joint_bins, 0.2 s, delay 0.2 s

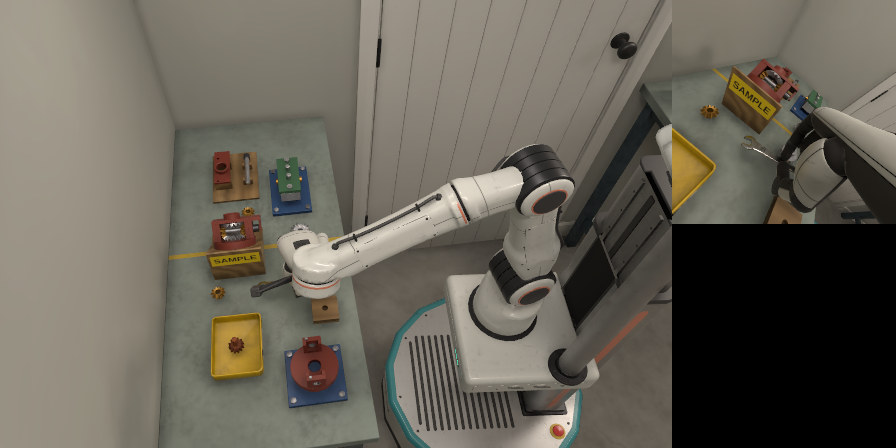R joints -13 6 107 -65 86 81, 573 -20 54, 2 -2 -100, 21 -98 2, 0, tips 25 53 154, 26 80 157, 9 64 90, -15 61 79, -31 59 73. Torso joints 349. Base. Camera 503 617 1147, -2 -59 -81, -100 4 0

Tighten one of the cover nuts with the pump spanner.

139 105 145 126 123 121 1 128 128 128 128 128 128 128 128 128 128 128 128 128 128 128 128 128 128 128
